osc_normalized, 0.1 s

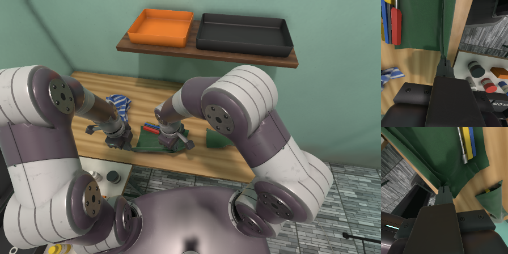R 327 30 854, 1 1 -100, 79 -62 0, 2. L 353 224 840, -1 0 -100, -97 26 1, 2. Base. Head -6 56. Camera 12 -6 1460, 55 -6 -83, -10 -100 0

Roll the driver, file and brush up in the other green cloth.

[-0.052, 0.010, -0.049, -0.001, 0.004, 0.053, 1.00, -0.045, 0.006, -0.038, 0.000, 0.000, 0.000, 1.00, 0.000, 0.000, 0.000, 0.000, 0.000]
